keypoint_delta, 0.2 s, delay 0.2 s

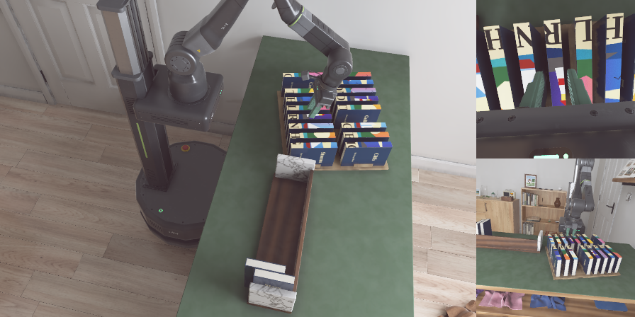R 263 1129 1070, -27 96 0, -1 0 100, 33. Base. Camera 1281, 0 80 60, 100 0 0

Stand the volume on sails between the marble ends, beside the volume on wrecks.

R500546500500500501501500501 B500500500
